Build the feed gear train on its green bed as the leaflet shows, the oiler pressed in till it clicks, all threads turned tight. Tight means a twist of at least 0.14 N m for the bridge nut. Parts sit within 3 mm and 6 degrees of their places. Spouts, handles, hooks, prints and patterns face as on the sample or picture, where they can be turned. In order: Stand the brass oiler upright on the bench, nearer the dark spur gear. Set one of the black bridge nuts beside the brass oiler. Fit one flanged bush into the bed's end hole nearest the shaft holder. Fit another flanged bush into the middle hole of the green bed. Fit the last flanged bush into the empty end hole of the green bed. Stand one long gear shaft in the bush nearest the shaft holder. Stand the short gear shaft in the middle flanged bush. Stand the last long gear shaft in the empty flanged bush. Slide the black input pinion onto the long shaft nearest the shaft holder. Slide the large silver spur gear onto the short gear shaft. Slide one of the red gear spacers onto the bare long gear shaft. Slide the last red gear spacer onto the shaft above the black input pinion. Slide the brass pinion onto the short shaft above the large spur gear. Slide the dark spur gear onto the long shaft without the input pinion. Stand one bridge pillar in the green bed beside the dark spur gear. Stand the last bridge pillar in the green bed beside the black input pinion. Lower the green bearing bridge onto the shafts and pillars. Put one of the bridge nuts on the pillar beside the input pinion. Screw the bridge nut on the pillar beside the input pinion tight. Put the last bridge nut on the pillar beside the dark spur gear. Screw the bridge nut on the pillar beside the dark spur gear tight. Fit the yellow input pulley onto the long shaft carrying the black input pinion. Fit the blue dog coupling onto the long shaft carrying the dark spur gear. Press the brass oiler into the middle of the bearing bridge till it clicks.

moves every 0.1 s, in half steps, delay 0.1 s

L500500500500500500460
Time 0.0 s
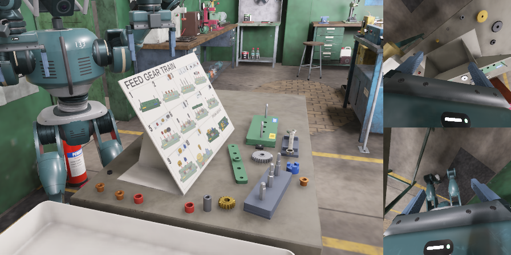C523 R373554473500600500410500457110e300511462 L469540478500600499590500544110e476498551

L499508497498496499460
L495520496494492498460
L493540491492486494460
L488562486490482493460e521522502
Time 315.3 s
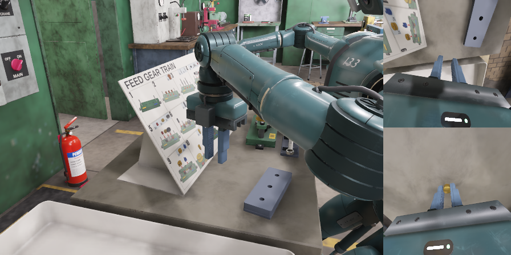C523 R535601555500600501477501403016e609536563 L510577389500600500578500438022e541538322

R517464418500460500500
R520466402500454500500
R523470395498448499500
R522472392498444499500e482476490
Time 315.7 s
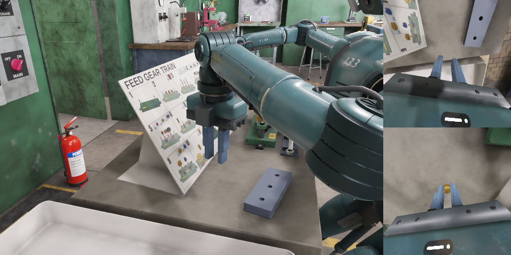C523 R539593535500600501510501400016e609534562 L510577389500600500578500438022e541538322

R522472392500440500500
R522472392500438500500
R523472395498438499500
R523472395498440499500
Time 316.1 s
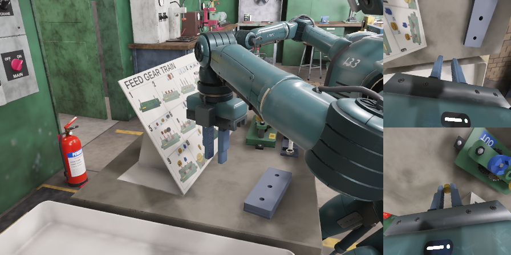C523 R543587513499600501552501414016e602528559 L510577389500600500578500438022e541538322

R529472397498442499500
R538472401500444500500e457466469
R547478416500448500500
R551486437500454500500
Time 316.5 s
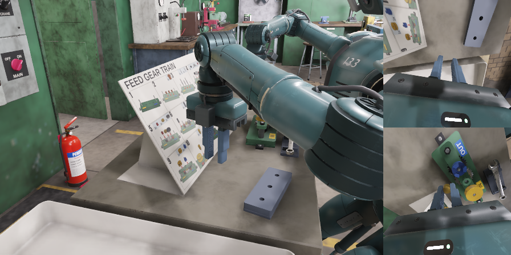C523 R551582492499600501582501442016e593522553 L510577389500600500578500438022e541538322

R542502462498462499500
R525514482498472499500
R509518493499482497500
R503512499
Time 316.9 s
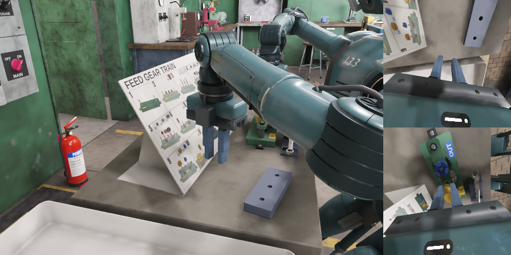C523 R557584486500600500592500462016e591523553 L510577389500600500578500438022e541538322

R500506500
hold
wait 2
R500502500
R500506500
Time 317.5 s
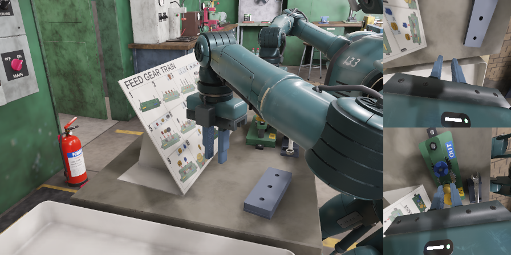C523 R557584486500600500593500462016e591523553 L510577389500600500578500438022e541538322

R500510500
R500510500
R500512500
R500512500
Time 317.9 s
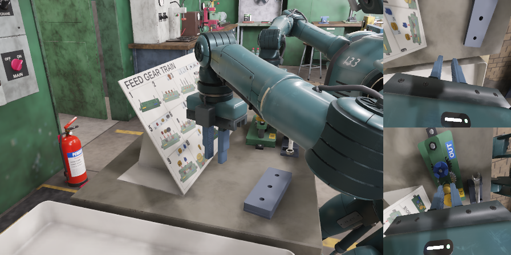C523 R557586486500600500593500462016e591524553 L510577389500600500578500438022e541538322

R500514500
R500512500
R500516500
R502520501500500500500
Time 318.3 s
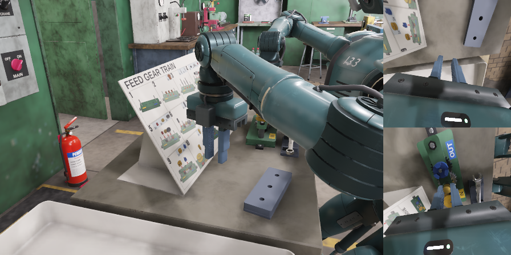C523 R556587486500600501593501462016e590525553 L510577389500600500578500438022e541538322

R502526501
R502530501
R499502502
hold
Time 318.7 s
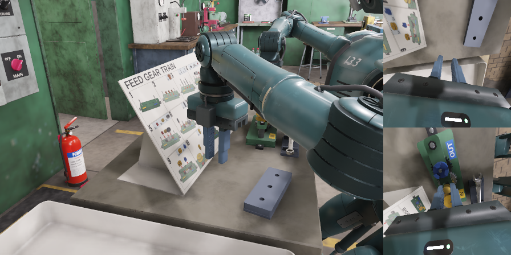C523 R556587486500600500593500462016e590525553 L510578389500600500578500438022e541538322

hold
hold
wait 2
R502498501
R502494501
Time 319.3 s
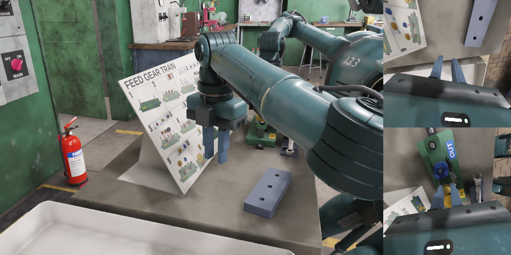C523 R556587486500600500593500462016e590525553 L510577389500600500578500438022e541538322

hold
hold
R500500500
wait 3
R502500501500500500540
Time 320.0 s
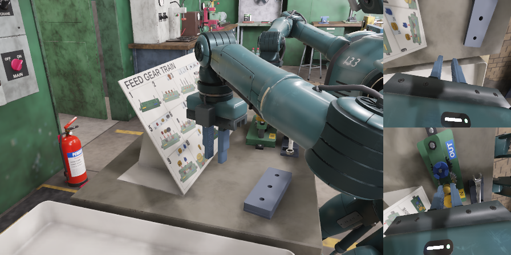C523 R556587486500600500593500462016e590525553 L510577389500600500578500438022e541538322

R502496501500500500540
R500494500500500500540
R500494500500500500540
R500498500500500500540
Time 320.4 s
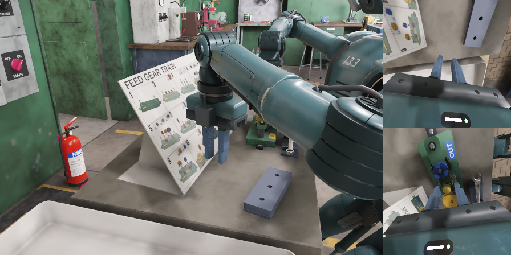C523 R557587486500600500592500462043e591525553 L510577389500600500578500438022e541538322

R500500500500500500532
hold
hold
hold
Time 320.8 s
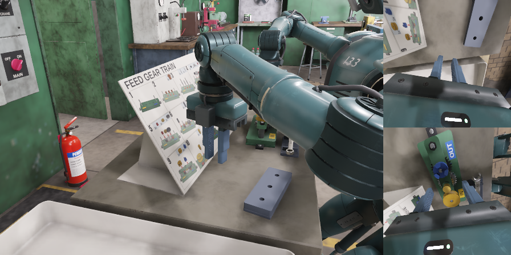C523 R557587487500600500592500462079e591525553 L510577389500600500578500438022e541538322

hold
hold
R500490500
R500478500
R497460492
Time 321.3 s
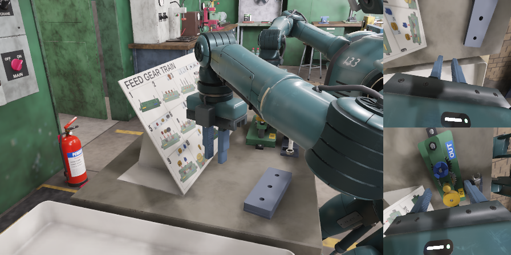C523 R557584486500600500592500462079e591524553 L510577389500600500578500438022e541538322

R494446484
R488430471
R483418458
R480416450e475446452
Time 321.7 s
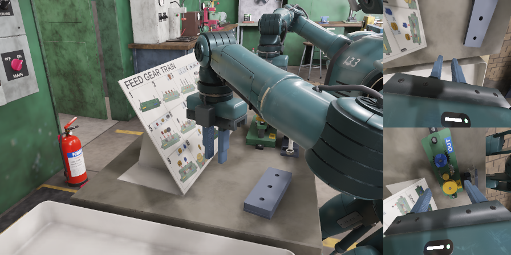C523 R554570481500600500592501462079e588517548 L510577389500600500578500438022e541538322

R480420450
R484438456
R487460464
R490482478
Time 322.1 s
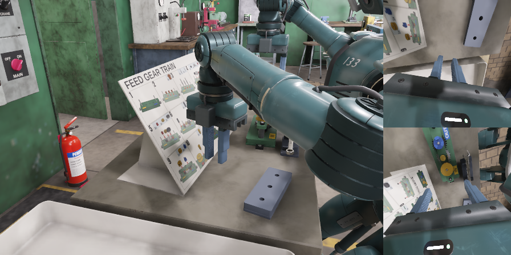C523 R551557471500600500592500462079e583509539 L510577389500600500578500438022e541538322

R495498491
R499506497
hold
hold
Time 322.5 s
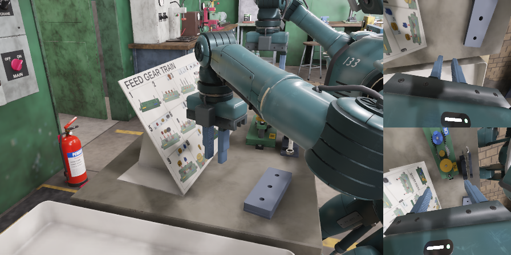C523 R550557470500600500592500462079e582508537 L510577389500600500578500438022e541538322

hold
hold
hold
hold
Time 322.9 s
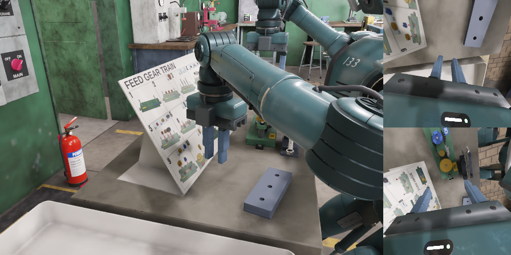C523 R550557470500600500592501462079e582508537 L510577389500600500578500438022e541538322

hold
hold
hold
hold
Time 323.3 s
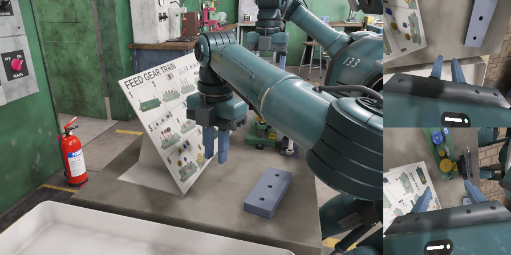C523 R550557470500600500592500462079e582508537 L510577389500600500578500438022e541538322

done
